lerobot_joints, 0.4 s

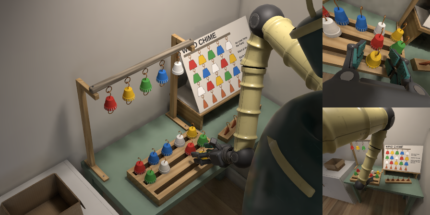R joints 98 13 15 123 -6 76 -24, 622 -145 84, 81 13 -58, 15 -99 0, 63. Torso joints 826. Camera -308 685 1403, 63 -42 -66, -55 -83 1
{"j1.pos": 98.0, "j2.pos": 13.4, "j3.pos": 14.9, "j4.pos": 123.2, "j5.pos": -6.1, "j6.pos": 75.7, "j7.pos": -23.5, "grip.pos": 56, "t1.pos": 825.8}

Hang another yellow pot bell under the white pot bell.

{"j1.pos": 97.5, "j2.pos": 13.2, "j3.pos": 15.0, "j4.pos": 122.2, "j5.pos": -6.2, "j6.pos": 75.1, "j7.pos": -23.4, "grip.pos": 56, "t1.pos": 825.8}
